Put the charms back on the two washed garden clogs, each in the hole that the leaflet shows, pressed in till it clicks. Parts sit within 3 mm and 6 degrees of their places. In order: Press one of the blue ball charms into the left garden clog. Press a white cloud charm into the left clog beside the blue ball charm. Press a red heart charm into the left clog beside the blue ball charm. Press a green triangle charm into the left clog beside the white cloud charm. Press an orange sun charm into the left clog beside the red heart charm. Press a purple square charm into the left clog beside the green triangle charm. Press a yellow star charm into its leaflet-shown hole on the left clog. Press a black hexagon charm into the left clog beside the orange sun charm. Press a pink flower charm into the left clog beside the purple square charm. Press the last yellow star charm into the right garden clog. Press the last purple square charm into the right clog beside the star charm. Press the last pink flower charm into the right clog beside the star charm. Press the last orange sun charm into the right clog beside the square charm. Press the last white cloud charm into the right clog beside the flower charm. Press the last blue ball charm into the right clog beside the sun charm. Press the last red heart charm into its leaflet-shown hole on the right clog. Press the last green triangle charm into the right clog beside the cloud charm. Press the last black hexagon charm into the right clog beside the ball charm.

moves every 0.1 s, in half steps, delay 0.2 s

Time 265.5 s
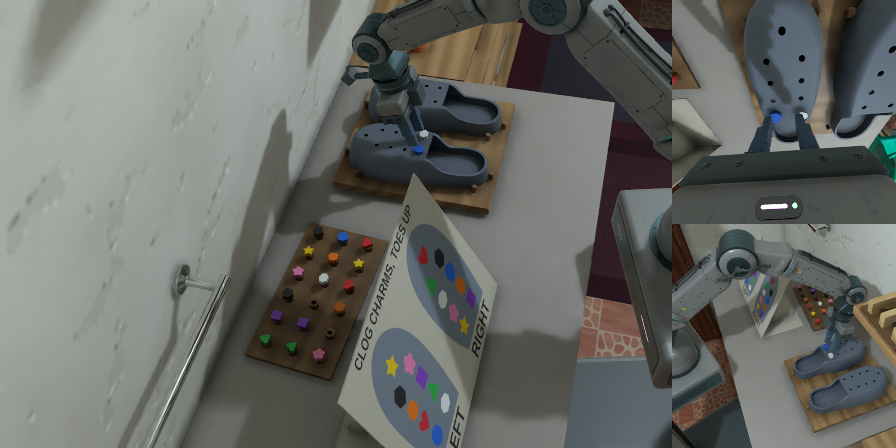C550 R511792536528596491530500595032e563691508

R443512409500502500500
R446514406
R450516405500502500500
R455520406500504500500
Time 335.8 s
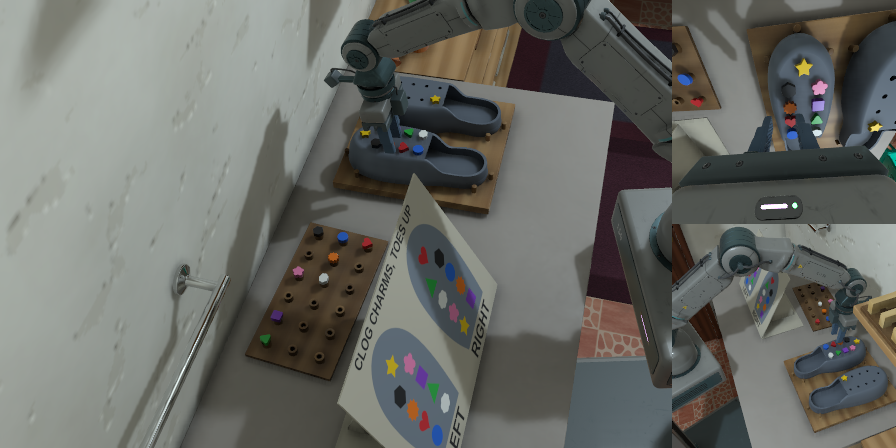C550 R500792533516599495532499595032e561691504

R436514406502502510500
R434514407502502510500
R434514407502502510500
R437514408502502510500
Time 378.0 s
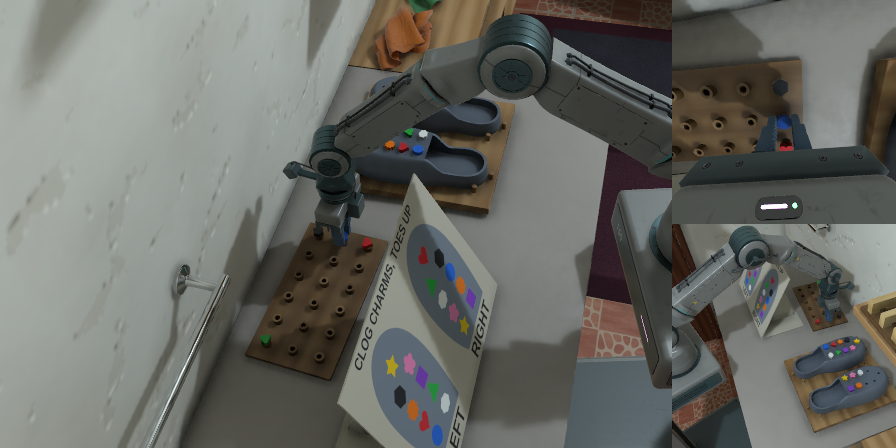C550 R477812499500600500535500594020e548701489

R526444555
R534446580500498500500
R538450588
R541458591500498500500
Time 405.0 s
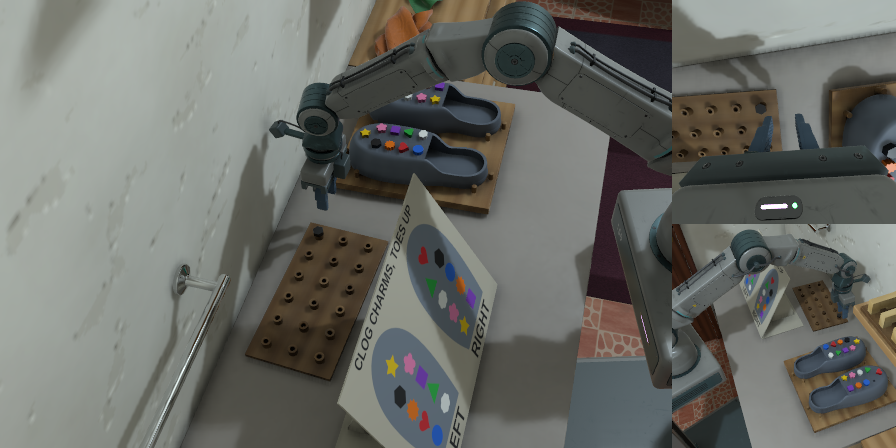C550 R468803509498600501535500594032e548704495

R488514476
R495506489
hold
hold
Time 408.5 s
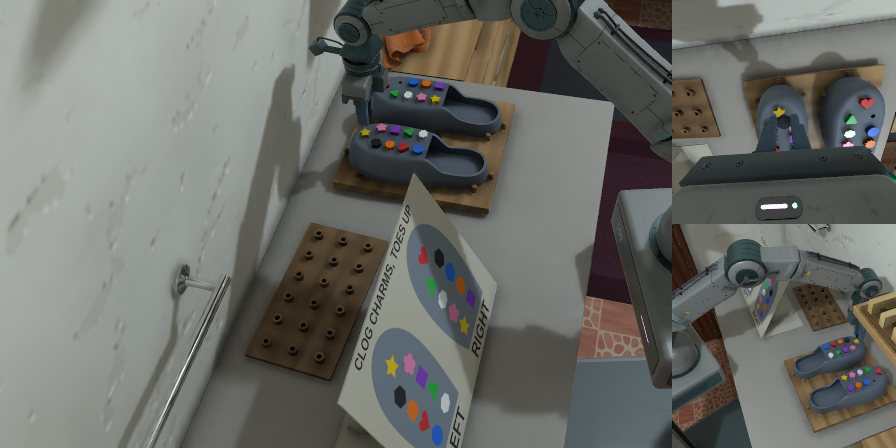C550 R492788557500600500531500595018e565696517

R548504597500498500500
R544506588e524530548
R536506574
R529506553
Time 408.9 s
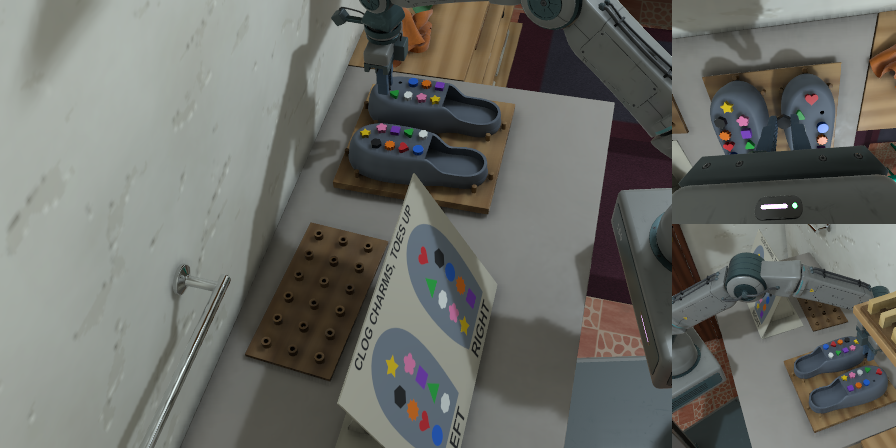C550 R503788577500600500530500595018e570701527

R519506535
R509504518
R504502507
hold
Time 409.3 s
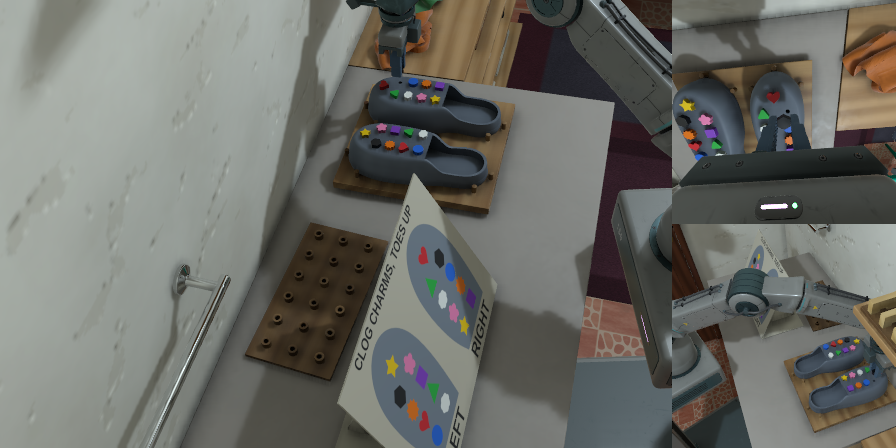C550 R508789587500600500530500595018e572705532

R500500500500498500500
hold
R500500500
R500510498
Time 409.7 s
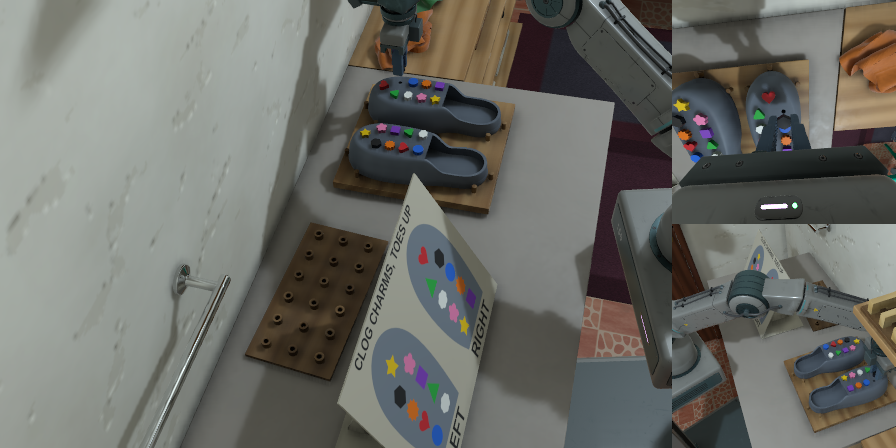C550 R508789588500600500530500596018e572705532

R499526496
R498538499500500500491
R498534500500500500491
R500530500500500500491
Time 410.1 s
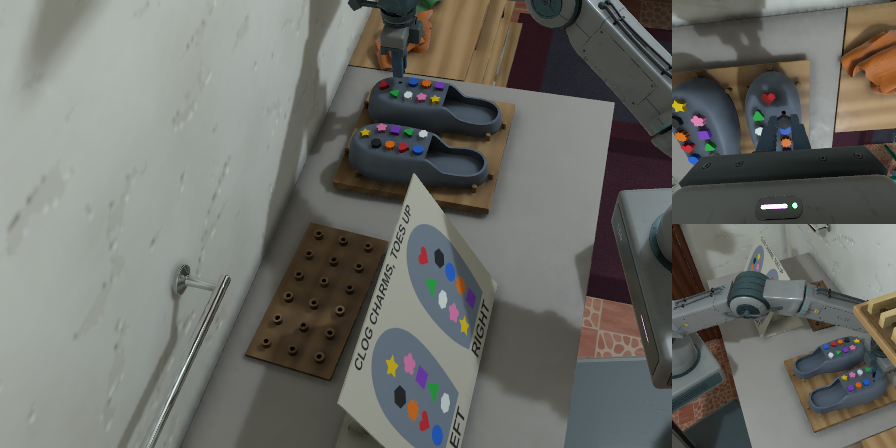C550 R508793587500600500529500596018e572707532

R500530500
R500540500
R498536500
R500540500
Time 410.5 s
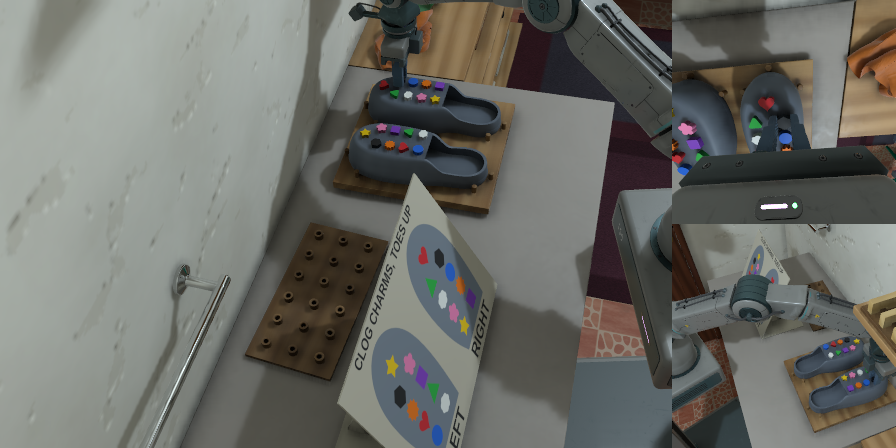C550 R508797587500600500529500596018e571709533

hold
R500526500
R500504500
R500494500
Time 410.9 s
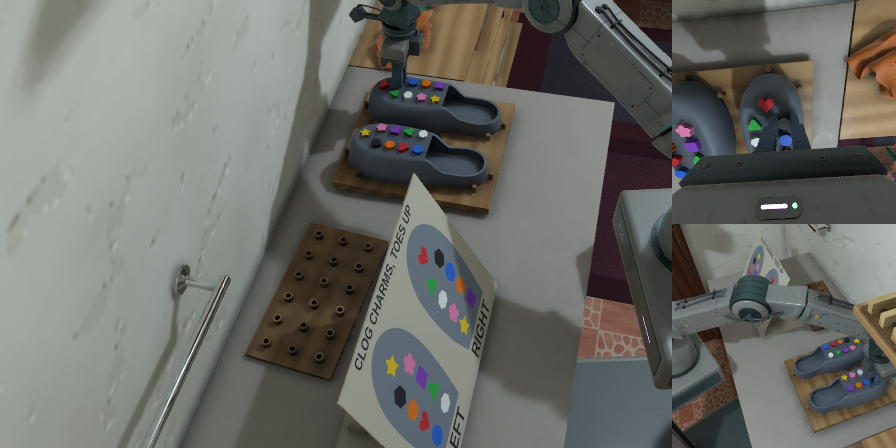C550 R508798587499600500530500596018e571709533

R500492500
R501492498
hold
hold
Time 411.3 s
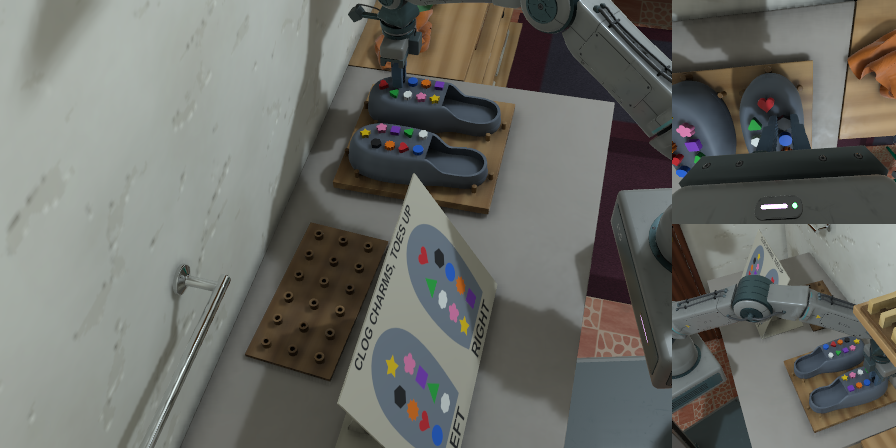C550 R508797588500600500529500596018e571708533

hold
hold
R500502500
R500506502500500500514
R502504501
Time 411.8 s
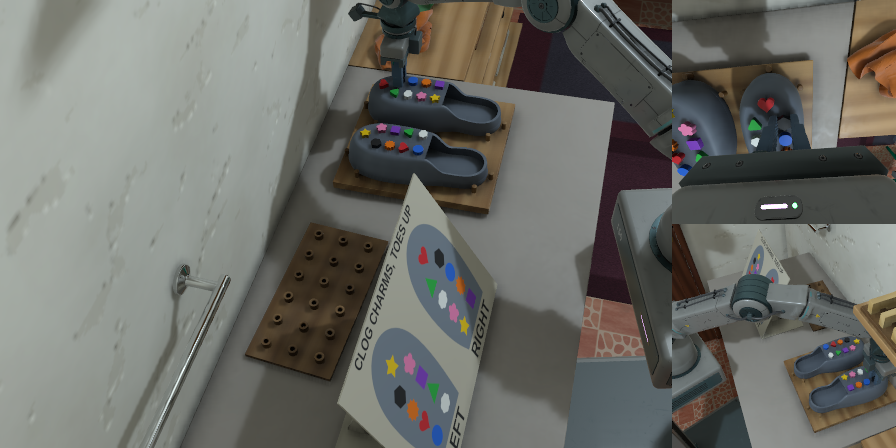C550 R508797588500600500529500596018e571708533

hold
hold
R500498500
R500480500
R501456496500500500526
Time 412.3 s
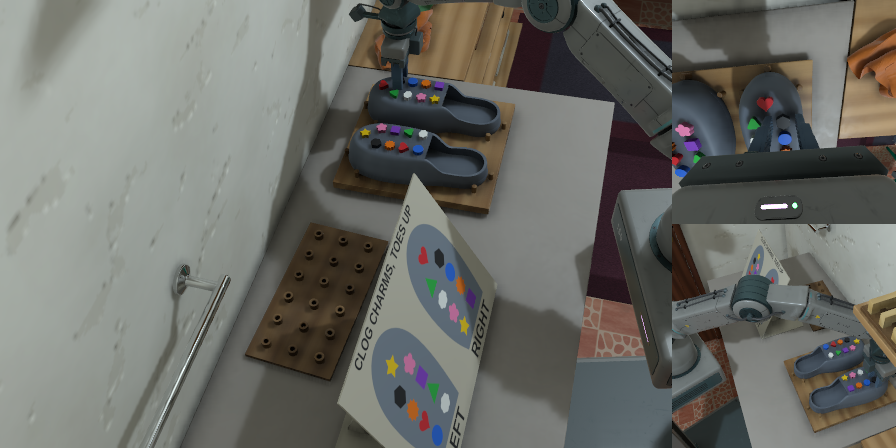C550 R508797588500600500529500596032e571708533

R502434473
R502422450500500500540
R503412436500500500526
R504410433500500498533
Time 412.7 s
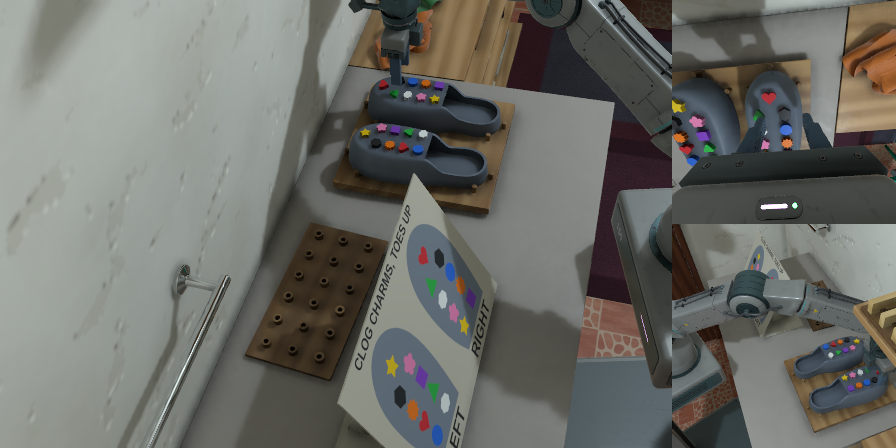C550 R508787584500600500529500596073e574699528

R502420442
R501436454
R503460468
R501476479
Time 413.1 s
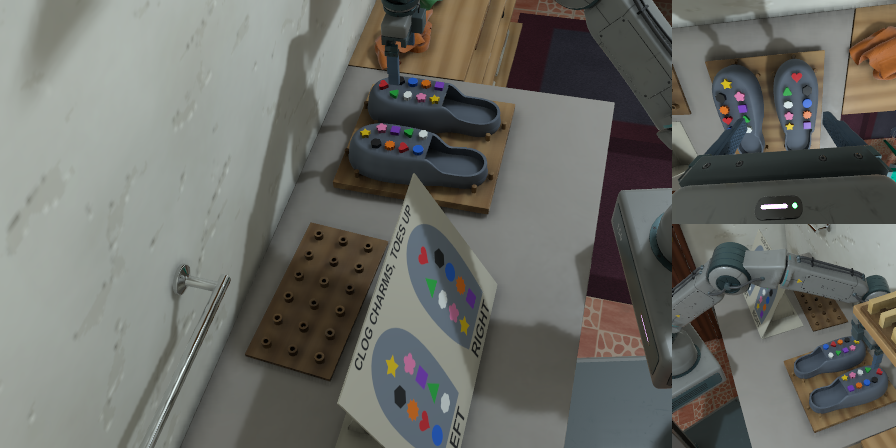C550 R509770572500600500529500596110e577686519

R500490490
hold
hold
hold
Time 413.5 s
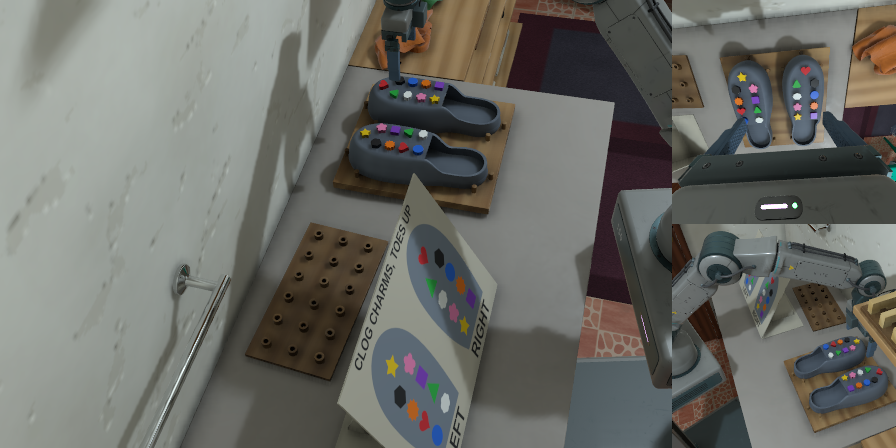C550 R509765568500600500529500596110e578684517

hold
hold
hold
hold
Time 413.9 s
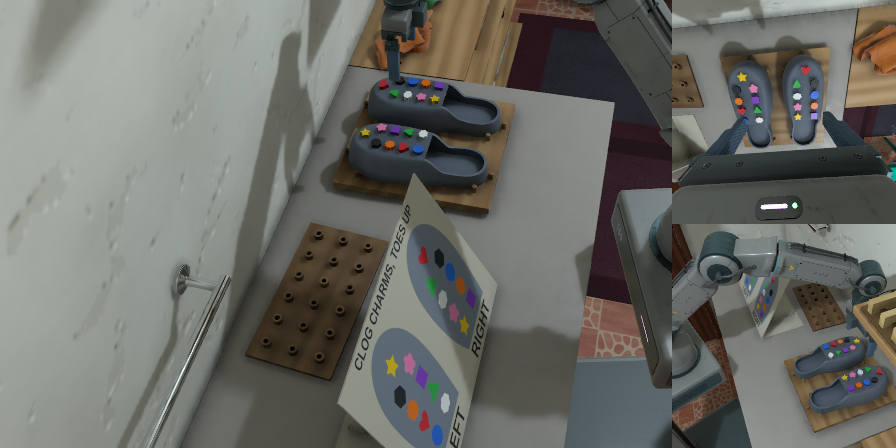C550 R509765568500600500529500596110e578684518

hold
hold
hold
hold
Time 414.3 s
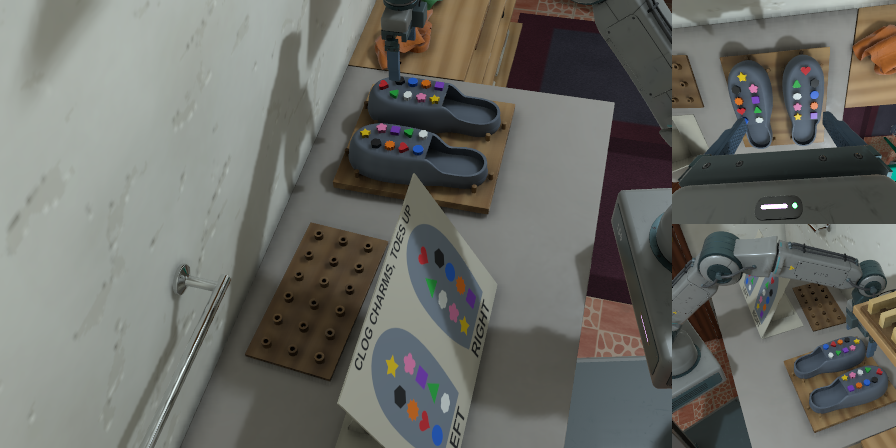C550 R509765568500600500529500596110e578684518

done
